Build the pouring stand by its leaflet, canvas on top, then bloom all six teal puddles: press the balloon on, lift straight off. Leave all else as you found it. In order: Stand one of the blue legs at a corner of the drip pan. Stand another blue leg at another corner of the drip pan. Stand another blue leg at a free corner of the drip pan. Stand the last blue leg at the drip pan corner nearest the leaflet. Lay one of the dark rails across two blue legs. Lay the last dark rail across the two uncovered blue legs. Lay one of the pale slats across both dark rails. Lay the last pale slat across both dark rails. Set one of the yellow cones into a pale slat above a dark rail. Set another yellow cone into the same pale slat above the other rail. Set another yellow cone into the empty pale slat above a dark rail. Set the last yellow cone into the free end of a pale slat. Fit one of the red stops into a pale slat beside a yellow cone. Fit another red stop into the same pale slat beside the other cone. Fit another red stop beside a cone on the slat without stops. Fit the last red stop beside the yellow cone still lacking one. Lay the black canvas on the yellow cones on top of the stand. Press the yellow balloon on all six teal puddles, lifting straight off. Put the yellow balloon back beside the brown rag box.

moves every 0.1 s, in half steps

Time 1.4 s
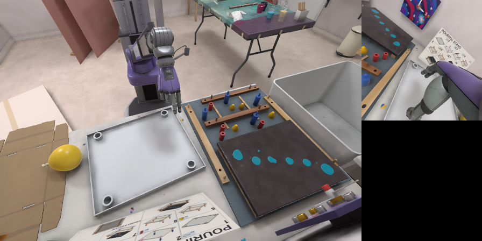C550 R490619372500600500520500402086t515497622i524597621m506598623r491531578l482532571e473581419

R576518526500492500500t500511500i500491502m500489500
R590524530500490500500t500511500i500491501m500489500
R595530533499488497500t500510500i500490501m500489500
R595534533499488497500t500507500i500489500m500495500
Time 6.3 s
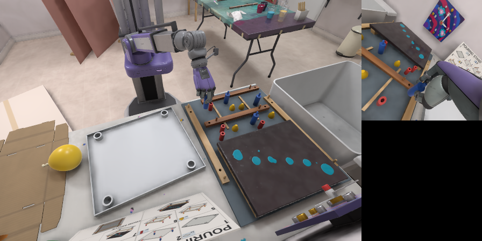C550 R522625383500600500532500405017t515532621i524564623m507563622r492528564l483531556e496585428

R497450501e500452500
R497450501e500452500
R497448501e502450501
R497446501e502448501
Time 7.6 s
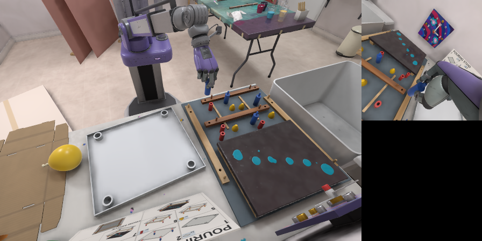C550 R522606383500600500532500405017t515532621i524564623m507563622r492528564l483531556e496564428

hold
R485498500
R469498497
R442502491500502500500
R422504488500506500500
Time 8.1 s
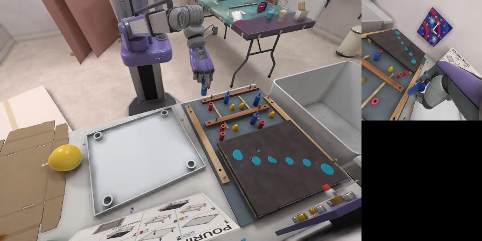C550 R517606382500600500531500405017t515532621i524564623m507563622r492528564l483531556e491564427

R399508484500506500500
R389512482500506500500
R381516481500506500500
R381518481500508500500
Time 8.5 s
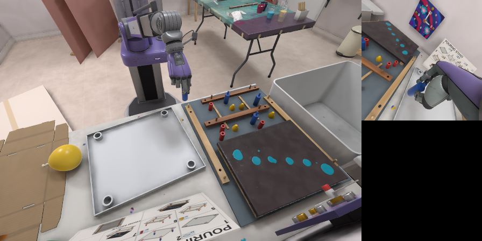C550 R499609379500600500528500404017t515532621i524564623m507563622r492528564l483531556e474567425

R381520481499508502500
R383522481499508502500
R383524481500508500500
R383524481500508500500
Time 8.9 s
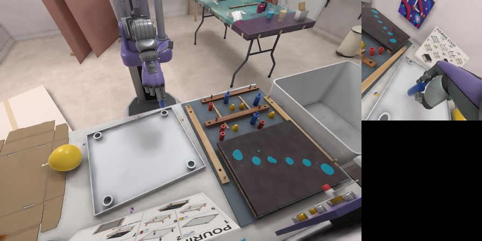C550 R473614374501600500522500402017t515532621i524564623m507563622r492528564l483531556e456572423

R383524481499506502500
R381526481499506502500
R383526481499508502500t503515495m499491496r500501498
R383526481500508500500
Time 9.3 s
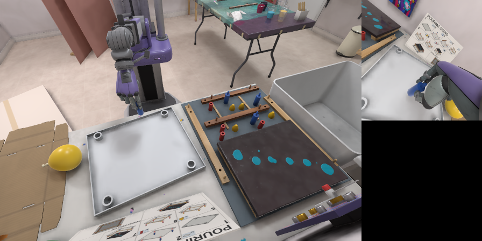C550 R450620369500600500517500402017t516532621i524564623m506563622r492528564l483531556e438576420

R383526481500508500500
R384526480499506502500
R386530480499506502500
R386532480499508502500
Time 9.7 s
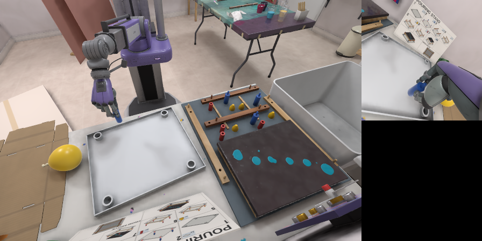C550 R427626364501600500513500401016t517532621i524564623m506562622r492529564l483531556e420581416

R388534481499508502500t500515494m500493497
R393538484500506500500
R407544486500506500500
R430544490
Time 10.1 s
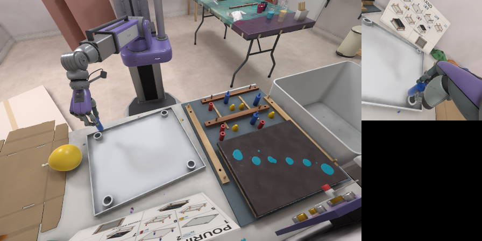C550 R408632361501600500509500400016t516532621i524563623m506562622r492529564l483531556e403588412

R457538493499504502500
R478528499
R493514501
hold
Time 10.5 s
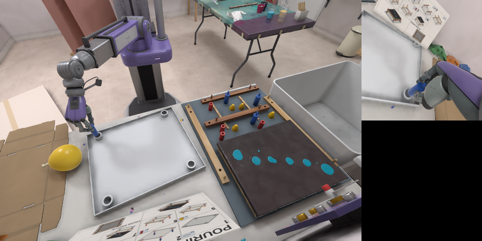C550 R400640359501600500507500400016t516532621i524563623m506562622r492529564l483531556e399593411

hold
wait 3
R502498501
hold
hold
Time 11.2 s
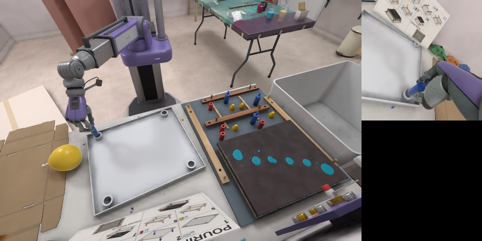C550 R400640359500600500507500400016t516532621i524563623m506562622r492529564l483531556e399593411

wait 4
R501504503499500497500
R501508503498500495500
R501516503t500515495
R499522502
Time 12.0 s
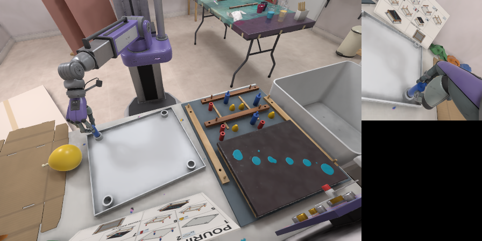C550 R400642359503600499507499400016t516532621i524563623m506562622r492529564l483531556e398595412

R499526502
R499522502
R499518502
R499512502
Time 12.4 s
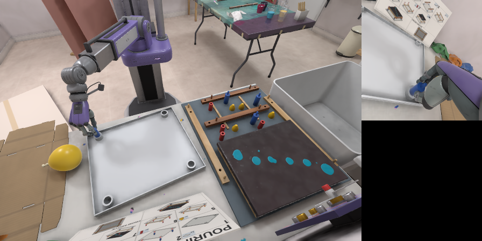C550 R400647359503600499507499400016t515532621i524563623m506562622r492529564l483531556e398599412

R499506502
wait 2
Rt500508498i499495499m500496499r500500499
R500502500t500499500i500499500m500500501r500500499
R500500500i500501500m500501500r499500500
Rr499500500
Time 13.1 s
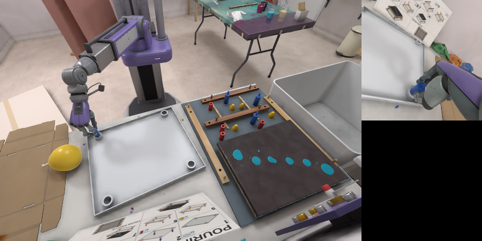C550 R400647359503600499507499400019t515530621i524564623m506564622r492529564l483531556e398599412

R499498502t500500499i500501500m500501499r500500499
R499496502t500499500i500502500m500502500r500500499
R499492502t500495500i500506500m500506500r500500501l500500501
R499490502t500491501i500511500m500509501r500501507l500500505
R504482502t500489501i500511500m500511501r499501506l500499507
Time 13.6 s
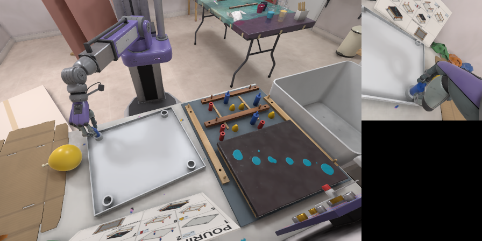C550 R400646359503600499507499400030t515525621i524570623m506570622r492529566l483531558e398599412

R509472504500498500500l500501507
R528460511500496500500m500505500r499501507l500501506
R550454516500494500500r500501507
R579456525500492500500r500501504
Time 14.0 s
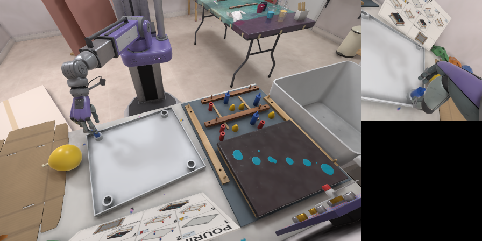C550 R405640361503600499509499400045t515518622i524578623m506578623r491530575l482531566e402593414

R598464532500492500500r500501502l500501505
R609472535500490500500
R613478537500488500500r500500501l500501502
R616482536500488500500l500501502
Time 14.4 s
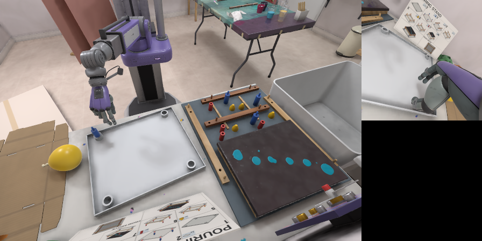C550 R426634368502600499516499401046t515517622i524578623m506578623r491531578l482532569e418588420

R615484537500488500500
R615486537501488498500
R615488537501488498500l500500501
R616490536501488498500
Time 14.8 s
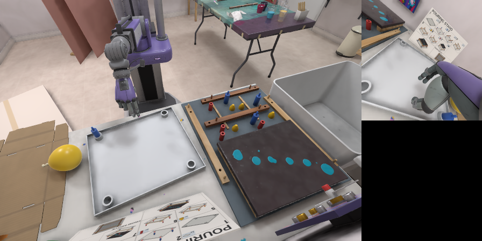C550 R449631376501600499523499403046t515517622i524578623m506578623r492531579l482532570e436586427

R616490536500488500500
R616490536500488500500
R613492537501490498500
R613492537501490498500
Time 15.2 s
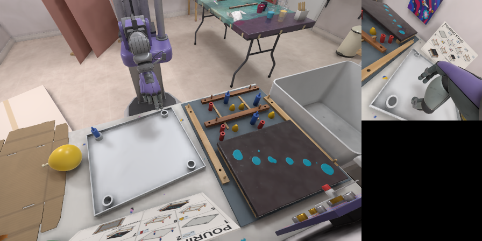C550 R472629383501600499531499405046t515517622i524578623m506578623r492531579l482532570e453585432

R615492537501488498500
R615490537500488500500
R613492537500488500500
R616492536501488498500
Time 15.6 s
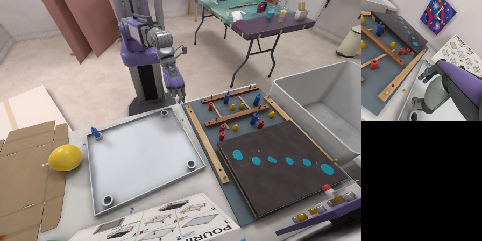C550 R496628391500600499538499408046t515517622i524578623m506578623r492531579l482532570e471584438

R614494535501488498500
R613494537501488498500
R615496537501488498500
R615498537500488500500
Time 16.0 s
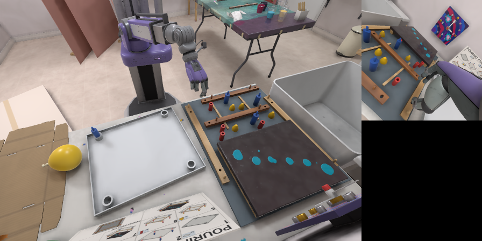C550 R516627398500600500545500410046t515517622i524578623m506578623r492531579l482532570e489583442

R613500537500488500500
R613504537501488498500
R608508534501490498500
R592516529501490498500
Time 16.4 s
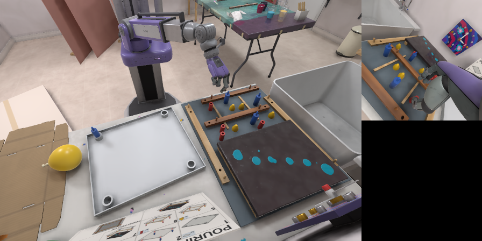C550 R542628406500600500552500415046t515517622i524578623m506578623r492531579l482532570e507583446

R575524524
R546526515499496497500
R523524508
R505514504500498500500
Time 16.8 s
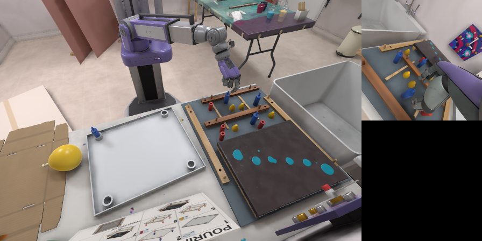C550 R553634410500600500555500417046t515517622i524578623m506578623r492531579l482532570e516588448

hold
hold
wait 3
R496498498
hold
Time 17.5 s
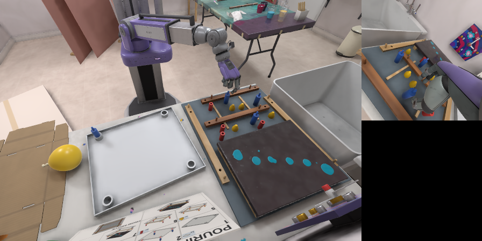C550 R553634410500600500556500417046t515517622i524578623m506578623r492531579l482532570e516588448

hold
hold
R499514502t500504500i500491500m500497500
R499532502t500507500i500488500m500493500
R497544501t500510500i500489500m500490500
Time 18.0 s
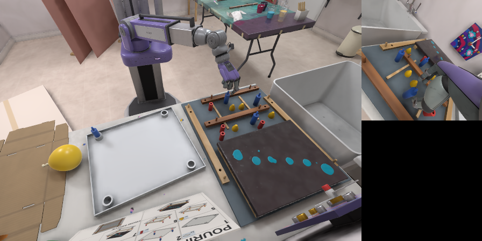C550 R553637410500600500556500417038t515520622i524570624m506575623r492531579l482532570e516591448

R497544501t500511500i499491499m500489500
R497536501t500511500m500490500
R497528501t501504498i499494499m500498499r500500499l500500499
R497516501t501508496i499491498m500497498r500499496l501500497
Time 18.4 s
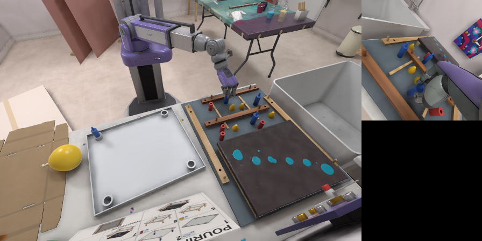C550 R553645410500600500556500417019t515530622i524563623m506564623r492531578l482532570e516597448

R498510499t502515494i498487497m500495497l501499496
Rm500494498r500499496l502499496
Rt502515495i498488497r500499496l502499496
R497504501t503516495r500499496l501500496
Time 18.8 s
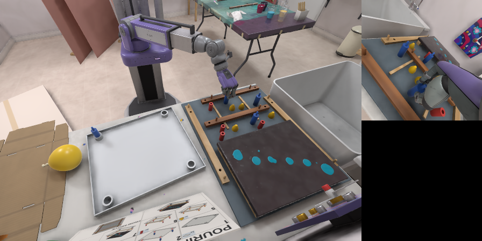C550 R553646410500600500556500417017t514530621i524561623m506562621r492530574l483531565e516598448

R497502501r500499496l501499496
R496492500r500499496l501499496
R490478498r500499496l500500496
R474460495500498500500r500499496
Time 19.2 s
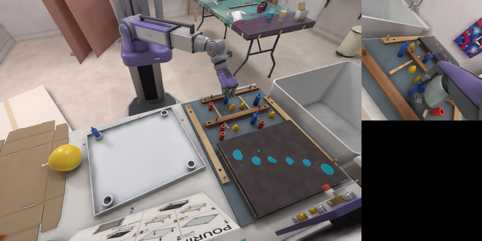C550 R553645410500600500556500417017t514530621i524560622m506562621r492529570l484530560e515597448

R455446492t503514496i499491498m500497499r500499496
R429446487500496500500t503511496i499492498m500499499r500500496l500500498
R407452481500494500500
R393466479500492500500r500500497
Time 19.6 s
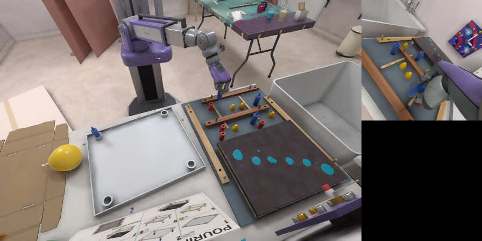C550 R540635407500600500558500418017t514530621i524560622m506563621r492528566l483531557e504589446

R387474477500492500500t503512496m500498499r500501497
R386484476500494500500t503514496i498491498m500497499
R384488475500494500500t504516495i498490497m500496499
R383492477500492500500t504517495
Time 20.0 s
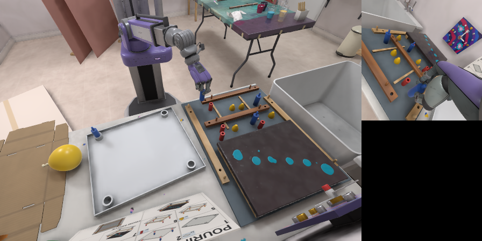C550 R518631402501600500562500421017t514530621i524561623m506563621r492529564l483531556e483586442

R386494476500492500500i498489497
R384496475500494500500t503515495i497488497m499495498
R383500477499494502500
R385508478499494502500
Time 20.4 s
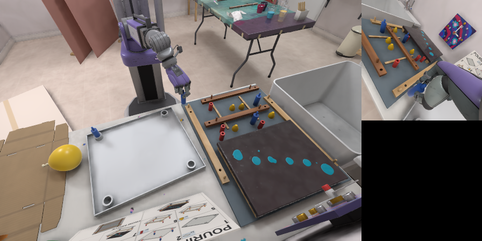C550 R495631396501600500566499425017t515530621i524561623m506562621r492529564l483531556e464586438

R391516478499494502500
R407528481502494501500
R428534484
R456534491500498500500
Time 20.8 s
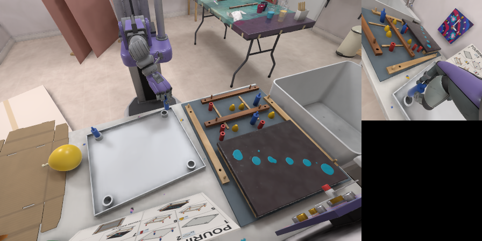C550 R476636392501600500569500427017t515530621i524561623m505562621r492529564l483531556e448590433

R478528496
R491514500
hold
R499498502499500502500
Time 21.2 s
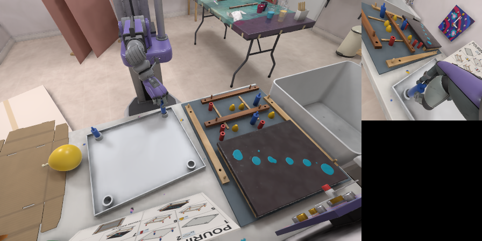C550 R473640391501600500569499428017t515530621i524561623m505562621r492529564l483531556e445594433

hold
hold
hold
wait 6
R502502501503500499500
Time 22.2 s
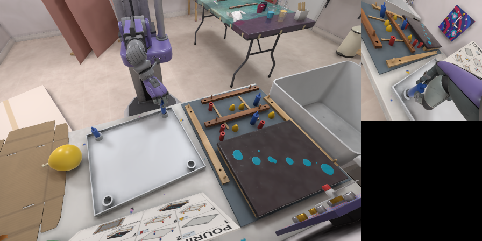C550 R473640391500600500569500428017t515530621i524561623m505562621r492529564l483531556e446593433

R502506501
R502514501503500499500
R499522502
R497524501
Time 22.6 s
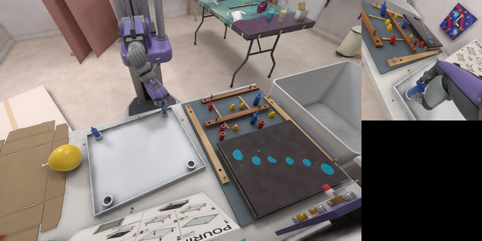C550 R474643391501600501569501428017t515530621i524561623m505562621r492529564l483531556e446596433

R497522501
R497518501
R499514502
hold
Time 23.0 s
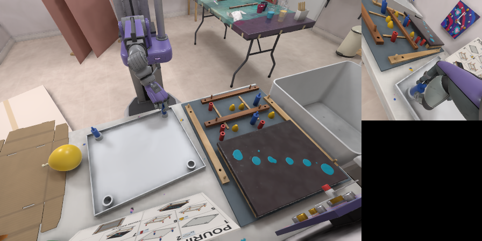C550 R474647391501600501569500428016t515530621i524561623m505562621r492529564l483531556e446599433

hold
hold
Rt501508498i499494499m500498500r500500499
R498502499t501500500i500501500m501500500r500499500
Rt500499500m500501500r499500500
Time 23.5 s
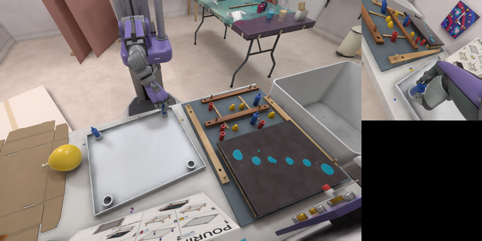C550 R474647391501600501569500428018t514529622i524561623m506562622r492529564l483531556e446599433

Ri500501500r500501500
Rt500500499i500501500m499501500r500501500
Rt500499500i500501500m500502500
R499498502t500495500i500505500m500505500l500500501
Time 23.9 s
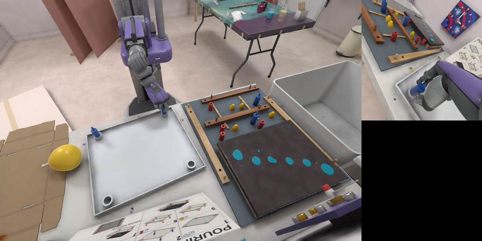C550 R474647391501600501569501428021t514528621i524563623m505564621r492529564l483531556e446599433

Rt500492500i500512500m501510501r499500503l500500505
Rt501490500i500514500m501513501r500499507l500499507
Rr499501509l500501507
Rl500501505
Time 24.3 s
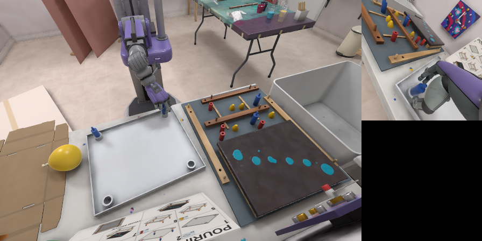C550 R474647391501600501569501428044t515518621i524577623m506577622r492529571l483530562e446599433

Rt500499501r499502505l500501503
Rr500501504l500501506
R497498501r500501503l500501506
R497496501
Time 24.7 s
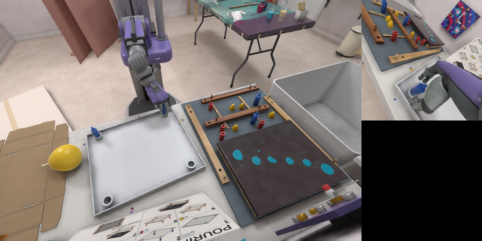C550 R474647391501600501569501428046t515517622i524578623m506578622r491531577l482531569e446599433

Rl500501502
R500494500
R500492500
R499486502
